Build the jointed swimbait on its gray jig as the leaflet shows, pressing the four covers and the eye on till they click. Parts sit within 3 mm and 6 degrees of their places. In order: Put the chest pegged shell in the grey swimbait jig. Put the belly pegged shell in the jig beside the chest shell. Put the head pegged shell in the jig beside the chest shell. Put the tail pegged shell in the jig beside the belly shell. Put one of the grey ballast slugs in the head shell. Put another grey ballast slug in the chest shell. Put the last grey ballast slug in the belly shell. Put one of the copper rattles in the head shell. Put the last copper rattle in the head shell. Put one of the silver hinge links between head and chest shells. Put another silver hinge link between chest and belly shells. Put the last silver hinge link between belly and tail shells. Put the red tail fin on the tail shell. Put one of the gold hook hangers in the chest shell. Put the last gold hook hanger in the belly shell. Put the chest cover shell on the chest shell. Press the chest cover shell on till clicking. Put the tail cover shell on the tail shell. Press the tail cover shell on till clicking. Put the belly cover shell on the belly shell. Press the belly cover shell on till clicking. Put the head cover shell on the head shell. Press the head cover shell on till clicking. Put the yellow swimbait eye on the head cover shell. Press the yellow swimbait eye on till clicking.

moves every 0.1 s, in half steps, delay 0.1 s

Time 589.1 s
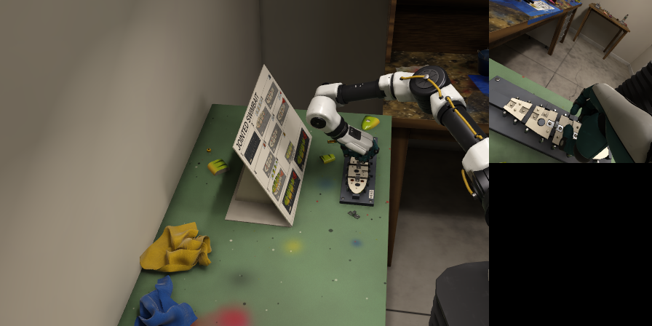C539 R568789612508598517598495478010t518530606i518564608m506544574r490540564l478540557e605714583

hold
R501494496500498500500t500498500i500502499r500501501l501499501
R494488480499488499500
R482482461497478497500
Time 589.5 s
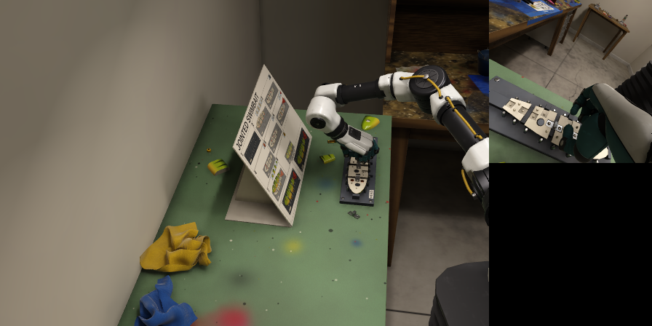C539 R567789611509598517598495480011t518529606i518565608m506544574r490540566l478540559e605713583

R473480441494466494500
R470482427491456492500
R477490420491452492500
R484496418489452495500
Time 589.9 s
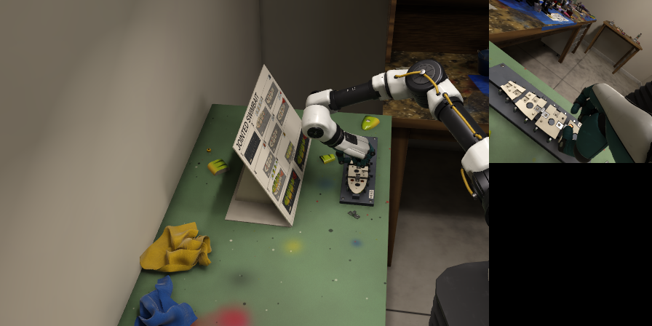C539 R561786599509598515599490507013t518528606i518566607m506544574r490540566l479539559e599705580

R489502415489452497500
R492504415490452499500
R498502415490450499500
R504498421487450499500
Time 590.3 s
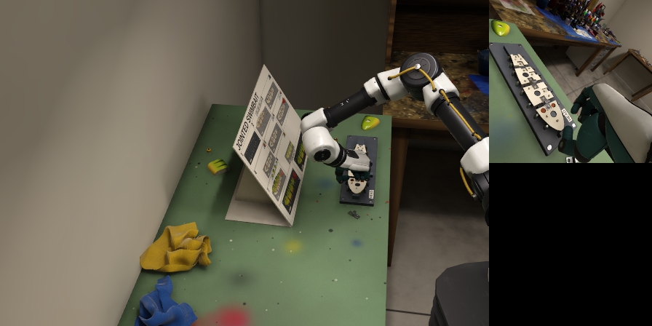C539 R559787581507599511590489542013t518528606i518566607m506544574r490540566l479539559e595698576

R505506433489454500500
R506522448490460502500
R505534469493474502500
R504536484494486500500
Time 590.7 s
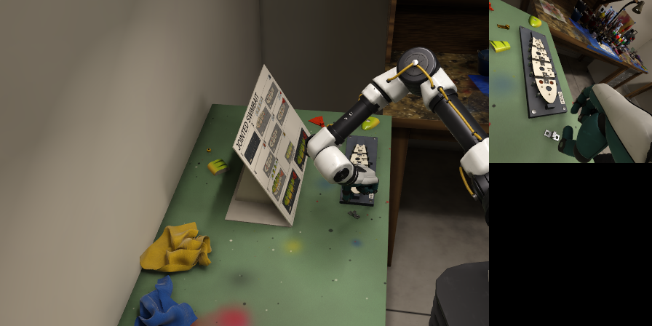C539 R560790568504600506573493568013t518528606i518566607m506544574r490540566l479539559e591694573

R503524494
hold
hold
hold
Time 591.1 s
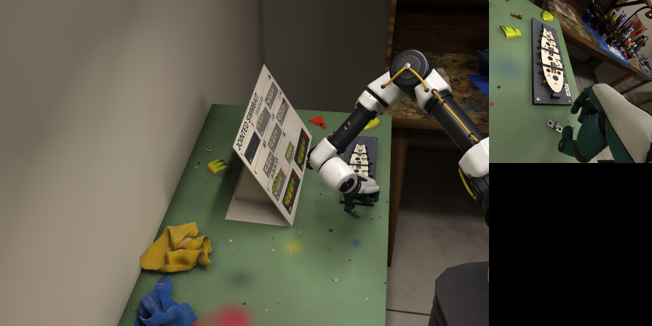C539 R560795567504600504570494571013t518528606i518566607m506544574r490540566l479539559e589695572

hold
hold
R499496499
hold
